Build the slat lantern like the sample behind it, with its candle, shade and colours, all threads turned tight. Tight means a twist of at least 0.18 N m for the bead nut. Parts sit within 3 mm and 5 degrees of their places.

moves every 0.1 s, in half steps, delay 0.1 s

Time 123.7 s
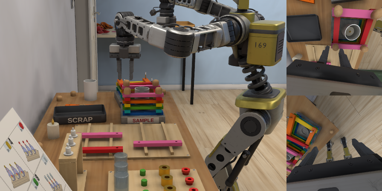C516 R526571709500600500550500586110e577527759 L482589605500600500600500493032e526545550

L488510439498464499500
L487510441497464501500
L487512441499462502500
L487512441500462500500
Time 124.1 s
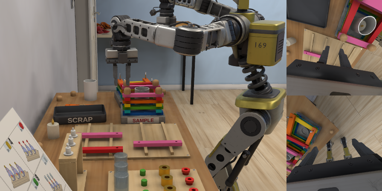C516 R526571709500600500550500586110e577527759 L479591592500600500598500521032e533543546

L487512441500462500500
L487514441500462500500
L487514441500464500500e516498491
L487514441500464500500e516502491
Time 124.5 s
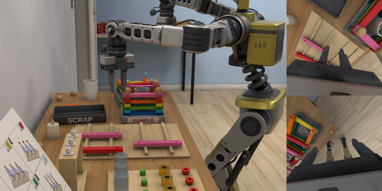C516 R526571709500600500550500586110e577527759 L476594579500600500588500548032e538541543

L488514444499462502500
L488516444499462502500
L487518441500462500500
L487518441498462499500
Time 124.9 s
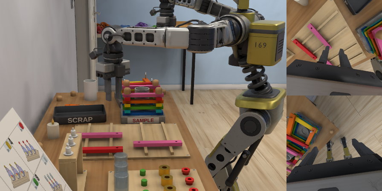C516 R526571709500600500550500586110e577527759 L473597566500600500570500571032e541541542

L488518444498464499500
L488518444500464500500
L486520443500462500500
L488520444500462500500
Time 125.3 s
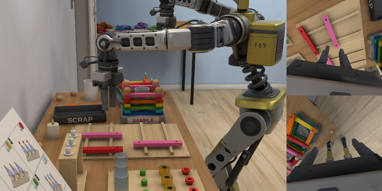C516 R526571709500600500550500586110e577527759 L470602552501600500544500590032e541541542

L487520445499462502500
L488522444499462502500
L488524444500464500500
L487524445500464500500
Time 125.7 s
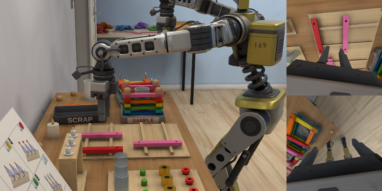C516 R526571709500600500550500586110e577527759 L468607539500600500517500599032e539541543

L487528445500464500500
L487534441498468499500
L488534448497478501500
L493532465
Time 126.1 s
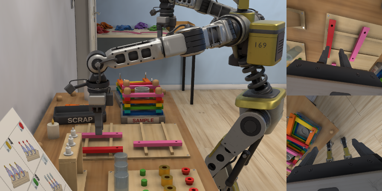C516 R526571709500600500550500586110e577527759 L465613529500600500495500600032e534544545

L495524481
L497512492
hold
hold
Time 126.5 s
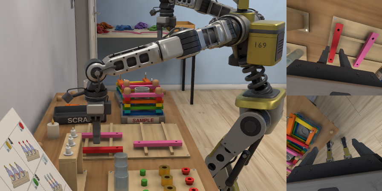C516 R526571709500600500550500586110e577527759 L464617525500600500493500600032e531546547

L503516499
L500532500
L500538500501500498500
L500532500
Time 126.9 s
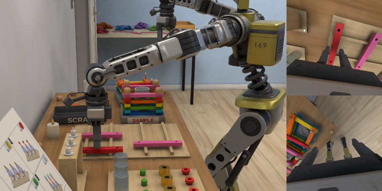C516 R526571709500600500550500586110e577527759 L464623525500600500493500600032e529547548

L500520500
hold
hold
L500500500500500500468
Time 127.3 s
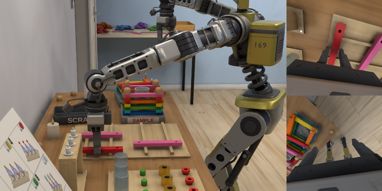C516 R526571709500600500550500586110e577527759 L464625525500600500493500600032e528548549

hold
hold
hold
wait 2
L501474503
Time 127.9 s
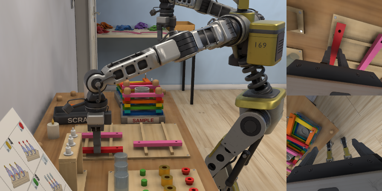C516 R526571709500600500550500586110e577527759 L464625525500600500493500600021e528548549

L501448503
L501432507
L503430520
L505430543500498500500
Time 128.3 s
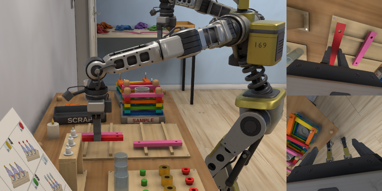C516 R526571709500600500550500586110e577527759 L464614526500600500493500600021e531545547

L509434564500496500500
L512444582
L514454596502498501500e522498487
L513462602502496501500
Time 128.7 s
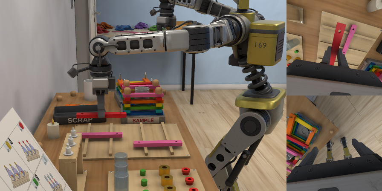C516 R526571709500600500550500586110e577527759 L467601541500600499492501600021e538541543

L514466605
L515472607501498498500
L515478609501498498500
L515482609501496498500
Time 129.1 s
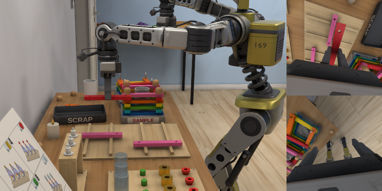C516 R526571709500600500550500586110e577527759 L470593567500600499489501599021e538542543

L515484607
L515486609503498499500
L515488609502496501500
L515490609
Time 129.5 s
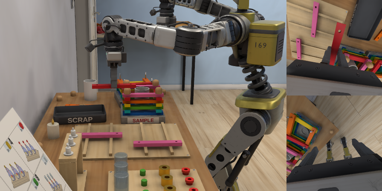C516 R526571709500600500550500586110e577527759 L473590588500600500487500599021e533543546

L515492609501498498500
L515492609501498498500
L515494609500496500500
L515496609e443510557
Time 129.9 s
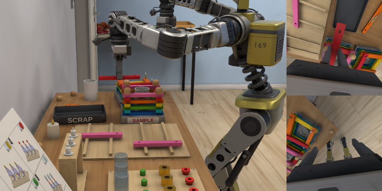C516 R526571709500600500550500586110e577527759 L477588615500600499484501599021e518548558

L515498609502498501500e444504564
L515500609502496501500
L515502609
L515502609501498498500
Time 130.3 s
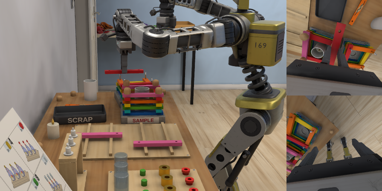C516 R526571709500600500550500586110e577527759 L480588636500600500482500598021e509549569

L515504609500498500500
L515506609502496501500
L517510608
L515514607500498500500
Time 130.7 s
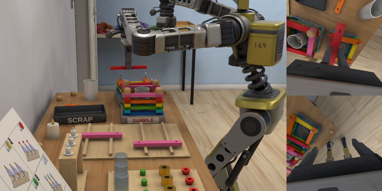C516 R526571709500600500550500586110e577527759 L484589663500600500480500598021e498552594

L514516607500498500500e487500598
L512522595
L511526575502498501500
L508530546
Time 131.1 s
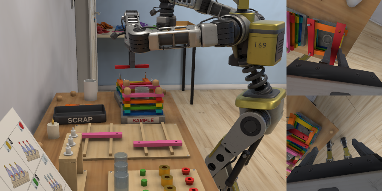C516 R526571709500600500550500586110e577527759 L487593682501600499479501598021e496552610

L503528519
hold
L500504500
hold
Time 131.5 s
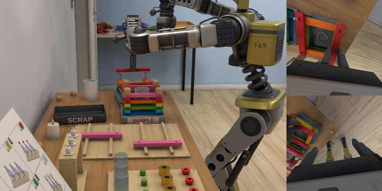C516 R526571709500600500550500587110e577527759 L488598686500600500478500598021e497555615

hold
L498506499
L498514499
L500518500
L500518500
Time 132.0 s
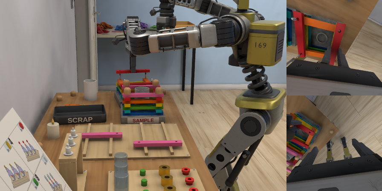C516 R526571709500600500550500586110e577527759 L487600686500600500478500598021e497556615

L500516500
L500516500
hold
hold
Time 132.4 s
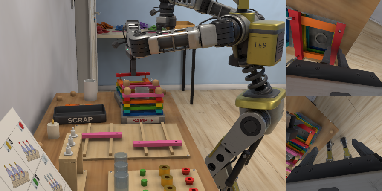C516 R526571709500600500550500586110e577527759 L488603686500600500478500598021e497557615

hold
L501510498
L501520498
L500522500
L498516499
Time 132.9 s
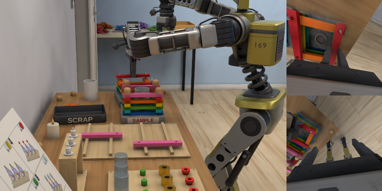C516 R526571709500600500550500586110e577527759 L488606686500600500479500598021e498559615

L500508500499500502500
L500502500
hold
hold
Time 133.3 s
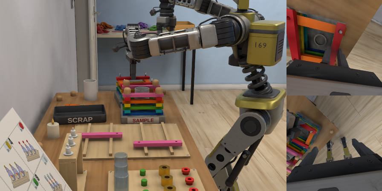C516 R526571709500600500550500586110e577527759 L488607686500600500478500598021e498559615

L500502500500500500511
hold
hold
hold
L500488500
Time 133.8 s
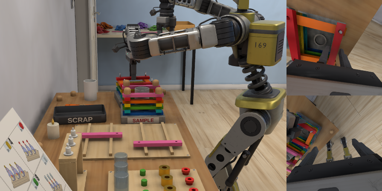C516 R526571709500600500550500586110e577527759 L488608686500600500479500598032e498559615

L500466500
L498450495
L496448483500502500500
L493454465e495474468
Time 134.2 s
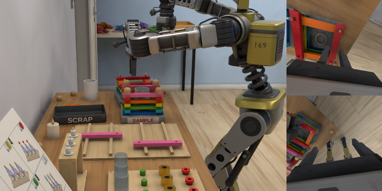C516 R526571709500600500550500586110e577527759 L487601685500600500479500598032e497557615

L489460442500502500500e497474449
L486468421500504500500
L483478407
L482486400500502500500
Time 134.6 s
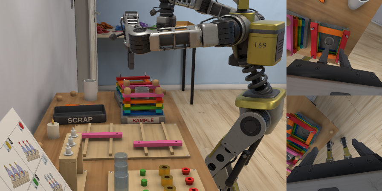C516 R526571709500600500550500586110e577527759 L485592673500600500481500598032e497552604

L480492398500504500500
L481498396498504499500
L481502396498504499500
L480504398
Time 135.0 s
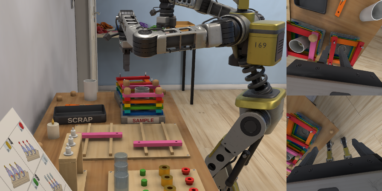C516 R526571709500600500550500586110e577527759 L481590651500600500483500599032e501551584

L480508398500502500500
L480510398500504500500
L480512398
L480514399498504499500
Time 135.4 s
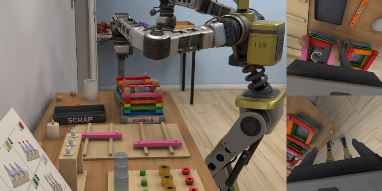C516 R526571709500600500550500586110e577527759 L477592628500600500486500599032e511550566

L480516398
L480518398500502500500
L482518400500504500500
L482522400
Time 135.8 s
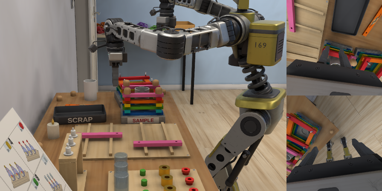C516 R526571709500600500550500586110e577527759 L472596603500600500488500599032e524547552

L480524399500502500500
L480526399500504500500
L481530402
L483534403497504501500
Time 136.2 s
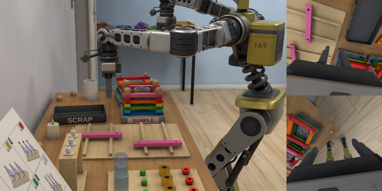C516 R526571709500600500550500586110e577527759 L467601581500600500491500600032e531544547

L482538405
L483542412500502500500
L486548421500502500500
L489546442
